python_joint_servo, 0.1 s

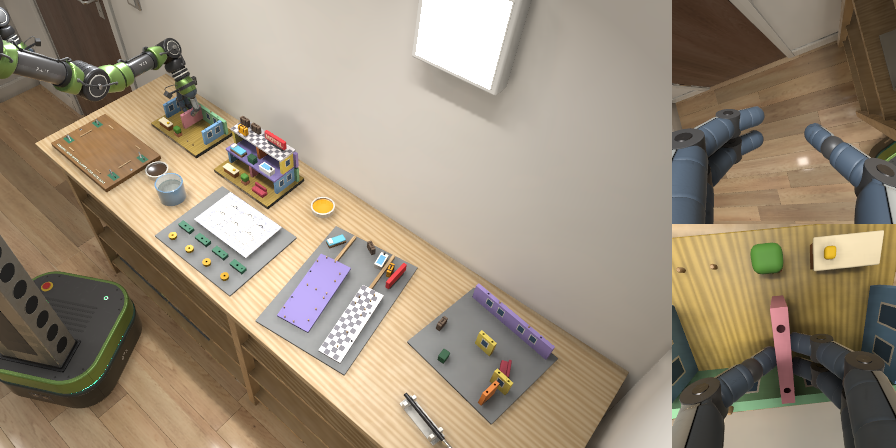R joints 18 38 44 -36 -91 -76, 622 -456 920, 3 4 -100, 50 86 5, 6, tips 0 -12 144, 12 11 146, -12 11 145. L joints -3 24 81 25 -110 41, 653 149 992, 43 -2 -90, -73 -60 -33, 34, tips 0 26 145, 12 -25 146, -12 -25 147. Torso joints 759. Base. Camera -887 -1316 2233, 63 13 -76, 21 -98 1
right.servo_j([0.312, 0.668, 0.775, -0.629, -1.593, -1.323])
right.gripper.move(0.006)
right.move_thumb(0.000, -0.012, 0.144)
right.move_index(0.012, 0.011, 0.146)
right.move_middle(-0.012, 0.011, 0.145)
left.servo_j([-0.048, 0.411, 1.406, 0.443, -1.915, 0.717])
left.gripper.move(0.034)
left.move_thumb(0.000, 0.026, 0.145)
left.move_index(0.012, -0.025, 0.146)
left.move_middle(-0.012, -0.025, 0.147)
torso.move(0.759)
base.move(0.000, 0.000, 0.000)

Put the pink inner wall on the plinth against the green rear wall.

right.servo_j([0.312, 0.676, 0.736, -0.629, -1.568, -1.305])
right.gripper.move(0.000)
right.move_thumb(0.000, 0.008, 0.134)
right.move_index(0.012, -0.009, 0.135)
right.move_middle(-0.012, -0.011, 0.134)
